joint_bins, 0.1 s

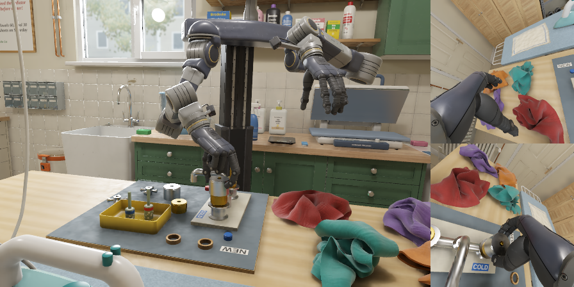R joints 52 35 -46 82 51 -80 -44, 529 -272 121, 0 0 -100, 75 66 0, 46, tips 15 16 124, 24 77 125, 6 76 125, -11 43 56, -22 42 51. L joints 10 82 -73 87 45 -94 68, 546 -16 310, 0 0 -100, -100 0 0, 96, tips 15 12 123, 21 -106 124, 4 -106 125, -13 -107 122, -28 -104 102. Torso joints 720. Base. Camera 1223 -492 352, -94 28 -18, 28 96 3

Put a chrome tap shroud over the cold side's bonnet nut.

128 126 128 127 127 130 126 83 128 128 128 128 128 128 128 128 128 128 128 128 128 128 128 128 128 128 128 128 128 128 255 128 128 128 128 128 128 128 128 128 128 128 128 128 128 128 128 128 128 128
